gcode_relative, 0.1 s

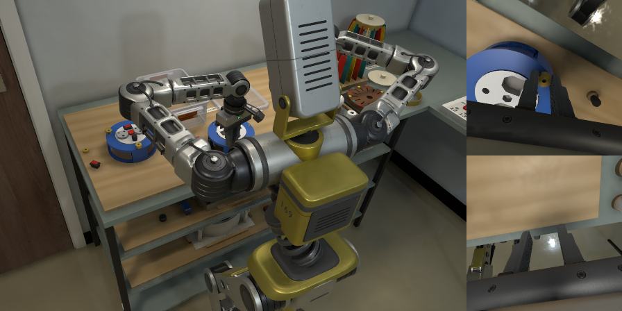R 370 -310 986, 0 0 -100, 11 -99 0, 37. L 332 19 905, -1 0 -100, -30 95 0, 18. Base. Camera -512 498 1705, 65 -38 -66, -44 -89 7

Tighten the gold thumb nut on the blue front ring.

T2 G91 G1 X0.0 Y0.0 Z0.0 A-0.1 B-0.1 C-12.0 S0.4
